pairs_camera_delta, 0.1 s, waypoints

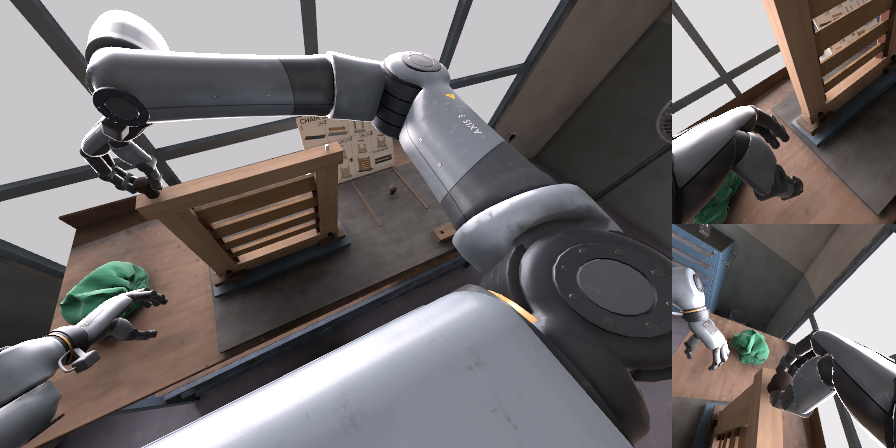R -359 -75 416, -3 60 80, -100 0 -4, 23, tips 17 26 124, 25 66 125, 6 66 124, -14 43 56. L -437 223 539, 24 48 84, 17 83 -53, 56, tips 17 -10 124, 27 -82 125, 6 -83 125, -16 -83 121. Base. Head -24 55. Camera 741, 0 -57 -82

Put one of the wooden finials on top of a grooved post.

R: position x=+0 y=+1 z=+1 rotation rx=+0.0 ry=+7.3 rz=+10.2 grip=-15 thumb thumb_x=+3 thumb_y=+21 thumb_z=-6 index index_x=-1 index_y=-12 index_z=-3 middle middle_x=+0 middle_y=-8 middle_z=-3 ring ring_x=+0 ring_y=+0 ring_z=+0 | L: position x=+1 y=+0 z=+0 thumb thumb_x=+0 thumb_y=+0 thumb_z=+0 index index_x=+0 index_y=+0 index_z=+0 middle middle_x=+0 middle_y=-1 middle_z=+0 ring ring_x=+0 ring_y=+0 ring_z=+0 | base forward=+0 left=+0 turn_left=+0.0 | head pan=+0.4 tilt=-0.2
